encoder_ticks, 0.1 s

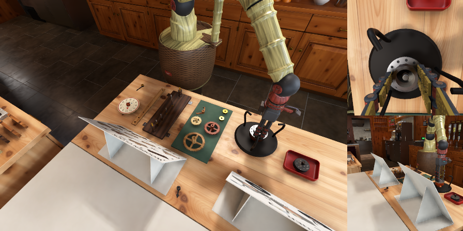R joints -71 44 26 63 0 47 145, 262 675 89, 0 -1 -100, 96 27 0, 51. Torso joints 298. Base. Camera 838 735 810, -41 -47 -78, -68 73 -8
1240,2551,2345,2768,2048,2578,3703,51,298,0,0,2048

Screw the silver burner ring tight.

1242,2549,2346,2769,2053,2574,3760,41,298,0,0,2048
